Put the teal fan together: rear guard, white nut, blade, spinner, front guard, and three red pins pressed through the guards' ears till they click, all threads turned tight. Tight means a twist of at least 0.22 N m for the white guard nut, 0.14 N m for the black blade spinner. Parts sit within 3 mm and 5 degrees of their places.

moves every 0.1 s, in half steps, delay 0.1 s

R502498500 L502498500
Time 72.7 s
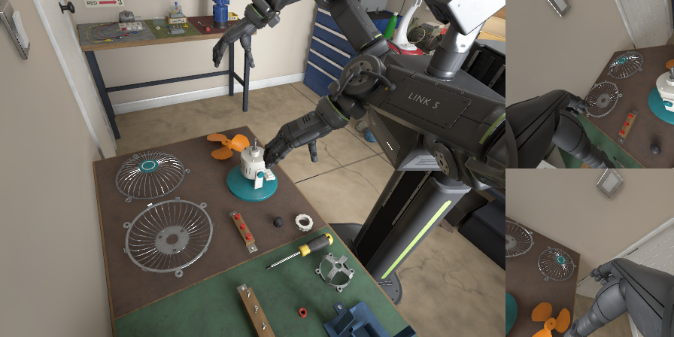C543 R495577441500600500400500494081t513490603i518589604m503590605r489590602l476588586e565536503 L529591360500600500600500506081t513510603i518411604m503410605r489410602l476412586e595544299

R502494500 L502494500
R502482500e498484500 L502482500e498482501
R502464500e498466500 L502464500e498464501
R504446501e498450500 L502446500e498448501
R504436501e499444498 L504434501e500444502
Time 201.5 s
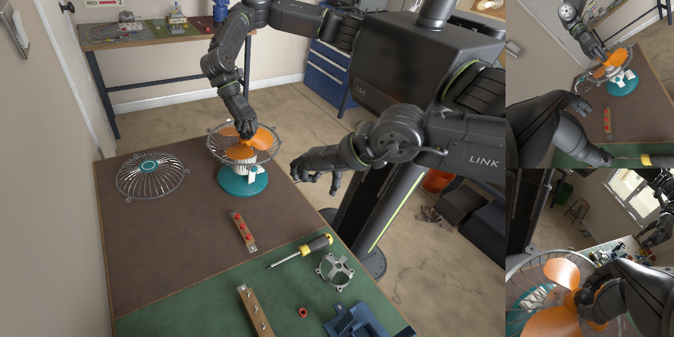C543 R504616415500600501566501425020t511523604i520555605m506555605r492534551l482533546e510552497 L541599350500600500583500445066t513500605i520422606m505422605r492466556l482467550e625543302

R501500502498618501500
R503500503498610500500r500501498l500501499e519462523
R506500501498606500500e510498519
R506500501498608500500e501532515
R504500501498620501500
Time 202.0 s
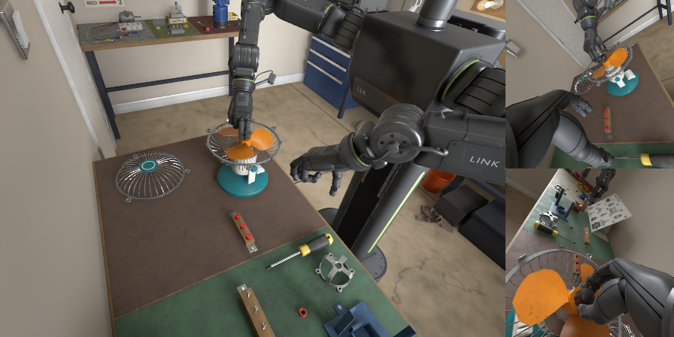C543 R504616415501600502485502401020t511523604i520556605m506555605r492534548l482534544e515545507 L541599350500600500583500445066t513500605i520422606m505422605r492466556l482467550e624543302

R502498500497632503500t506510498r500501499l500501499
R502498499499640504500e462500414
R502498499500642502500e461460377
R503500497500642502500e471412336
R502500499501642502500e497374312
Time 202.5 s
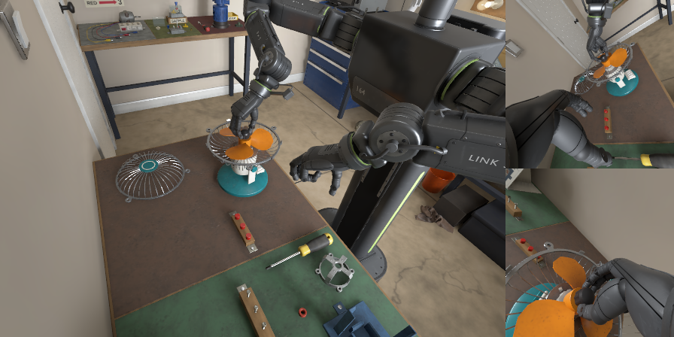C543 R504616415502600500411502455020t511523604i520556605m506556605r492535547l482535543e510548497 L541599351500600500583499445066t513500605i520422606m505422605r492466556l482467550e625543302

R502498500503642503500e524370304
R502498500505642503500e541394320
R502498500505642503500e546430347
R502498500503626503500t503506499i500495499m500497499r500501500e539460384
R500498498501582502500t500501500i500499500m500499500r500501500
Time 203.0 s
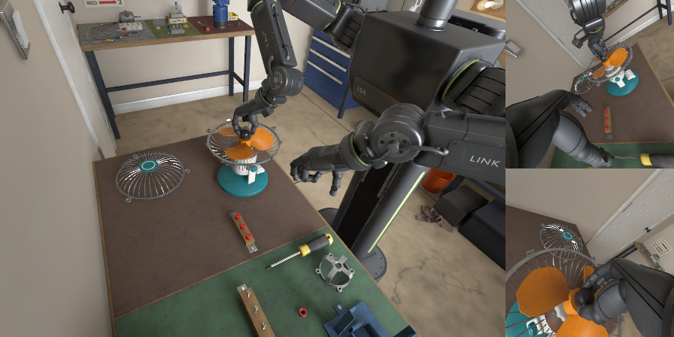C543 R504616415501600499416501554020t512523604i520556605m506555605r492535547l482535543e514526461 L541599350500600500583500445066t513500605i520422606m505422605r492466556l482467550e624543302

R500498500500540500500t500499500i500501500m500501500r500499500
Rt500499500i499502500m500501500r500499500
Rt501498500i500502500m500502500
Rt501498500i500503500m500502500
Rt501495500i500504500m500505500r500500502l500500501
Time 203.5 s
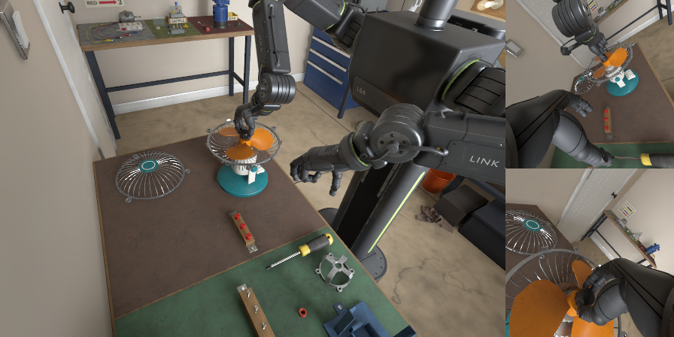C543 R504616415500600499441501581024t511521604i520558605m506558605r492535547l482535543e516523453 L541599350500600500583500445066t513500605i520422606m505422605r492466556l482467550e625543302

Rt501496500r500499505l500499502
Rr500499504l501498505
Ri500501500
R501498502500482500500r500500502e510488494
R501500502500440500500
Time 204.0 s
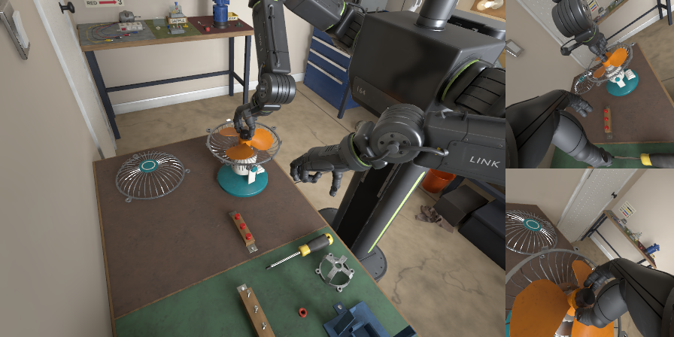C543 R504616415500600500441500581033t512516604i520562605m506562605r492534551l482533547e516523453 L541599350500600500583500445066t513500605i520422606m505422605r492466556l482467550e625543302

R501498502500398500500r500500502l500500502e513466530
R503498503500372500500
R503498503500364500500r500500502e481504602
R503500503500362500500l500500501e460550651
R501500502498360500500e458590685
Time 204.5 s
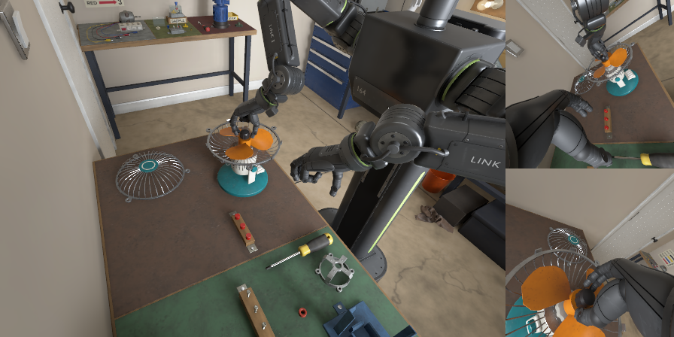C543 R504616415501600500403501525033t512516604i520562605m506563605r492534554l482533549e518518461 L542599350500600500583500445066t513500605i520422606m505422605r492466556l482467550e625543302

R499500504498360501500e474610696
R499498504498362501500e496614682
R500498506498362501500e514602650
R499498506498366501500e521562604
R497498503496378501500
